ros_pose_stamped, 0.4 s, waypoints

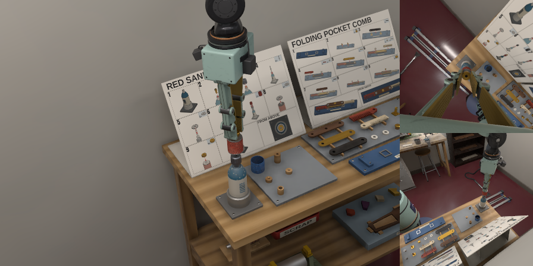R 717 -369 256, 0 -1 -100, -80 -60 0, 26. Camera 1191 562 994, -31 -75 -58, -89 44 -10
pose: {position: {x: 0.7168, y: -0.3686, z: 0.2563}, orientation: {x: 0.893, y: -0.449, z: 0.002, w: 0.003}}
gripper: {position: 0.0261}

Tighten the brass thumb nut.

pose: {position: {x: 0.7163, y: -0.3678, z: 0.2573}, orientation: {x: 0.696, y: -0.718, z: 0.004, w: 0.000}}
gripper: {position: 0.0174}
